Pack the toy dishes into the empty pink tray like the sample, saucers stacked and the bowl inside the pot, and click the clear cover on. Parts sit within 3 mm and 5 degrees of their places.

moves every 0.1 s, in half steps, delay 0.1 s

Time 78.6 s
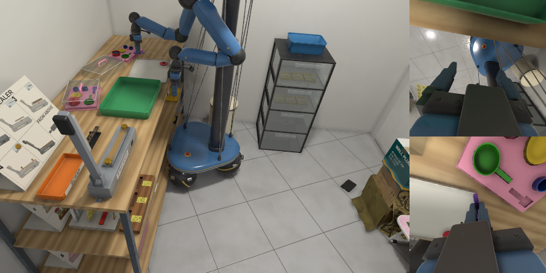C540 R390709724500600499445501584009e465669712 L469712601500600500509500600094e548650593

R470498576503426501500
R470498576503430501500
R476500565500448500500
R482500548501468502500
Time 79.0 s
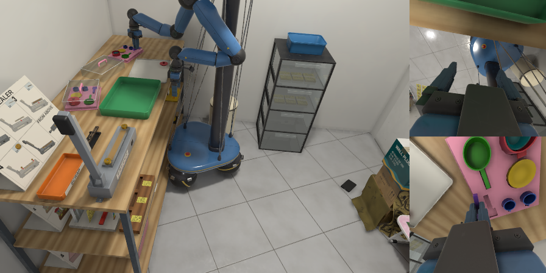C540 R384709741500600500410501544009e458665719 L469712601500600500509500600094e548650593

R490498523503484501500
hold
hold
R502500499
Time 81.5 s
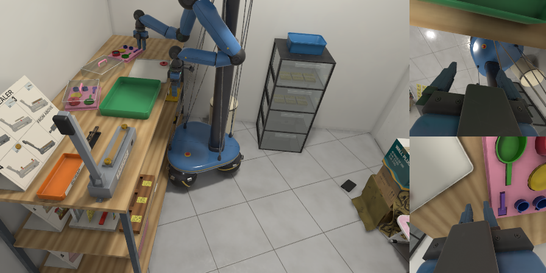C540 R401709731499600500406499534031e476672712 L469712601500600500509500600094e548650593

R598502427
R599502429
R599502429
R595502430
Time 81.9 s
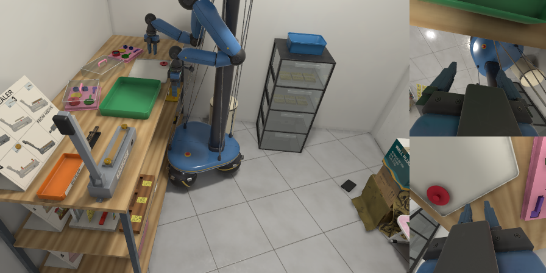C540 R420710717499600500406499534031e493675707 L469712601500600500509500600094e548650593

R590500434
R568500449
R545502467
R523502482
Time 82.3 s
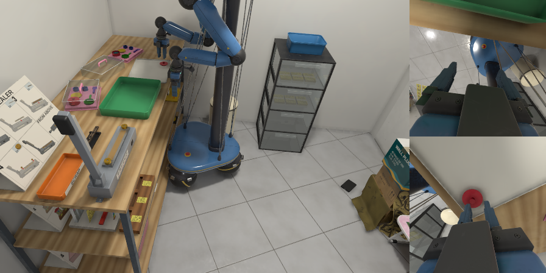C540 R437710704499600500406499534031e514673707 L469712601500600500509500600094e548650593

hold
hold
hold
R500522500
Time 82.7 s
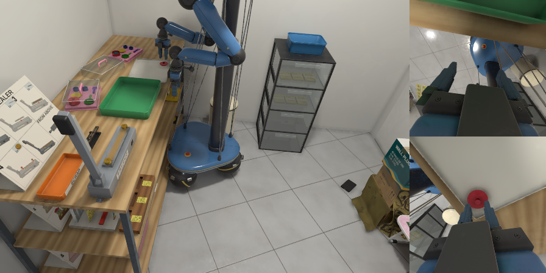C540 R438710703499600500406499534031e515673708 L469712601500600500509500600094e548650593

R500542500
R503542501
R500530500
R500516500
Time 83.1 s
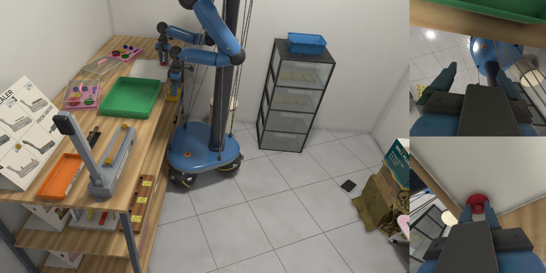C540 R438718703500600500406500534031e517672708 L469712601500600500509500600094e548650593

hold
hold
R500498500500500500479
hold
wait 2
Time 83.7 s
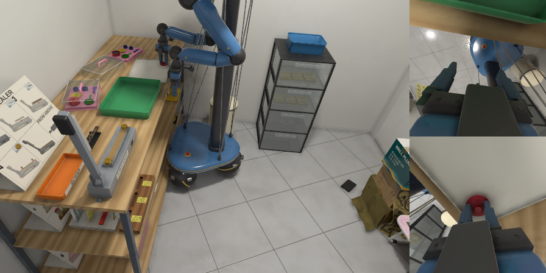C540 R438719703500600500406500534031e517672708 L469712601500600500509500600094e548650593

hold
hold
hold
R500500500499500498496
R500500500499500498504
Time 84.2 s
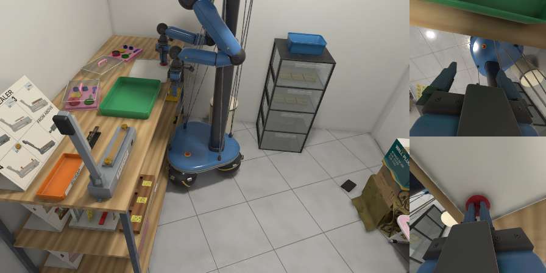C540 R438719703500600500406500534014e517672708 L469712601500600500509500600094e548650593

hold
hold
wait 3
R494476502
R481454506
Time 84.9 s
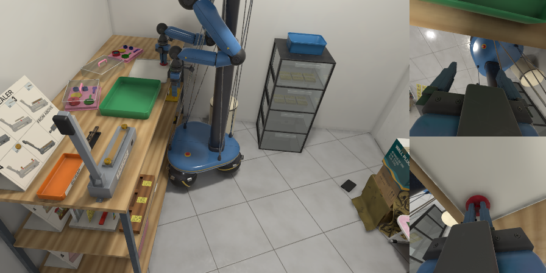C540 R438716703500600500406500534014e516672707 L469712601500600500509500600094e548650593

R442458512
R405472521502500499500
R382484528
R376492528
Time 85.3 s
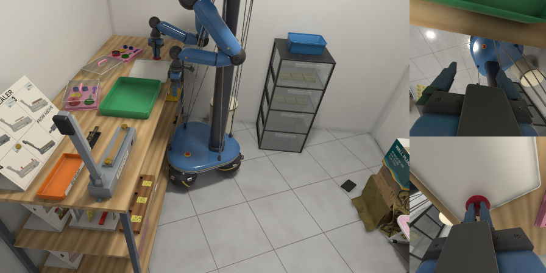C540 R423710707501600500406500534014e502674707 L469712601500600500509500600094e548650593

R376494528
R376492528
R378492529
R376496528
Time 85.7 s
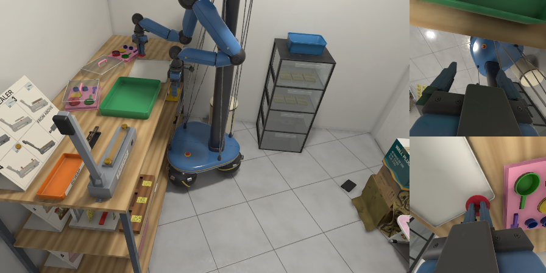C540 R392708714501600500406501534014e468670709 L469712601500600500509500600094e548650593

R376500528
R376500528
R377500527
R386500526
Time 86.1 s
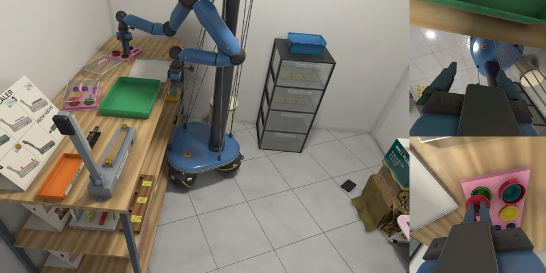C540 R368708720501600500406501534014e449662711 L469712601500600500509500600094e548650593

R413498519
R442498512
R472500505
R492500501
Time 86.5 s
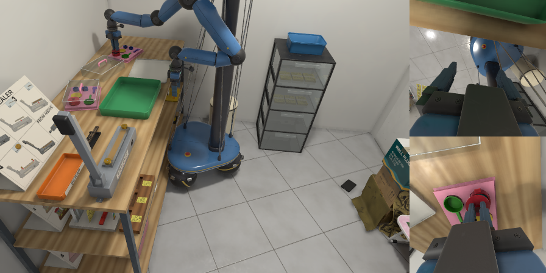C540 R351708725501600500406501534014e430646715 L468712601500600500509500600094e548650593

hold
hold
hold
hold
R500506500
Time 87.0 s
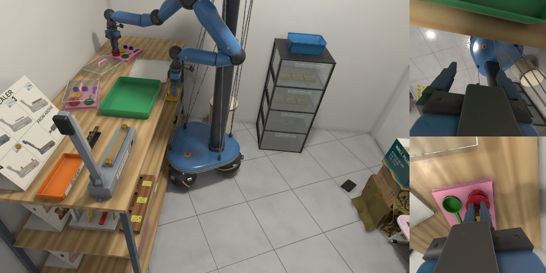C540 R351708725500600500406500534014e430646715 L469712601500600500509500600094e548650593

R500512500
R500514500
R500512500498500501510
R500506500499500503507
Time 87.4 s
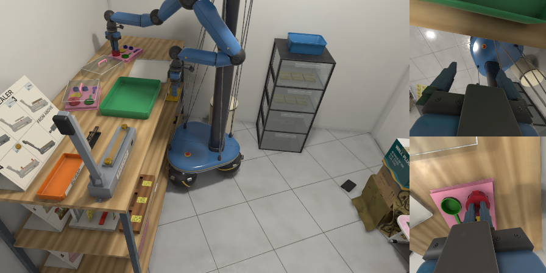C540 R350711724500600500406500534014e429645715 L469712601500600500509500600094e548650593

R500502500
hold
hold
hold
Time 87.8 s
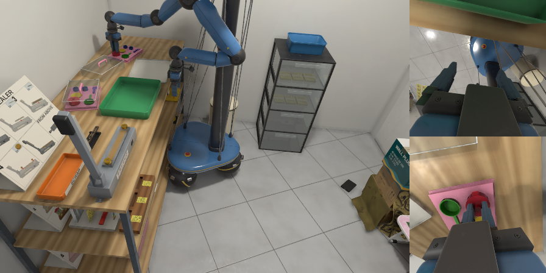C540 R350711725499600500406499534021e430646715 L469712601500600500509500600094e548650593

R499474498
R500450489501500497506
R497444454
R495448416500502500516
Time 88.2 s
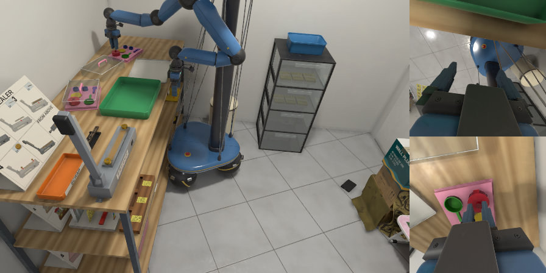C540 R350704722500600500406500534021e430646714 L469712601500600500509500600094e548650593

R491466390
R490488377500504500500
R489498375
R490498377500504500500
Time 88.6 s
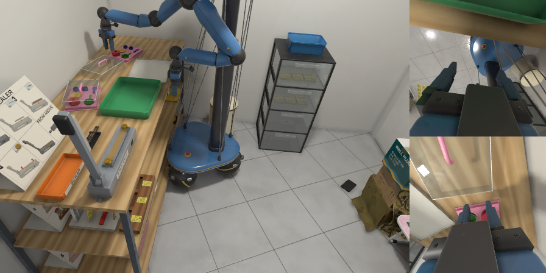C540 R347699694500600501407500537037e427643701 L469712601500600500509500600094e548650593

R491500379
R490500388498502501500
R493498412498502501500
R497498443
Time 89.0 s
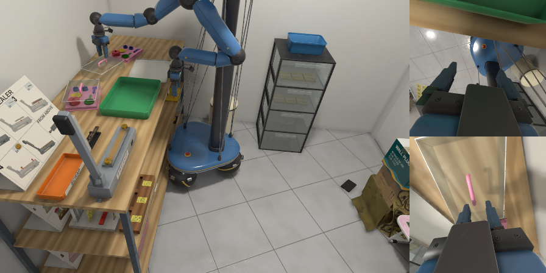C540 R345699672500600500408500538037e424637691 L469712601500600500509500600094e548650593

R498498473
hold
hold
hold
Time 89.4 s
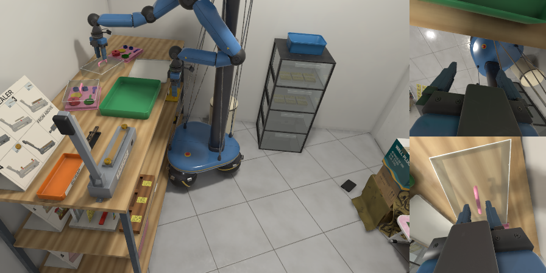C540 R345699667500600500408500539037e422633687 L469712601500600500509500600094e548650593

R500522500
R499542498
R499540498
R500528500
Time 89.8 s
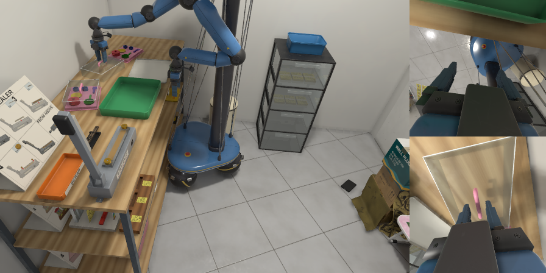C540 R345704667500600500408500539037e421632687 L469712601500600500509500600094e548650593

R501516502
hold
hold
R500498500500500500464
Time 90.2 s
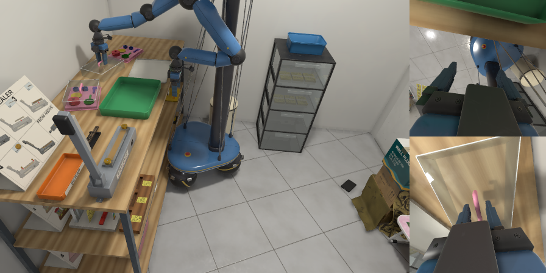C540 R345707667500600500408500539037e420630687 L469712601500600500509500600094e548650593

hold
hold
hold
hold
hold
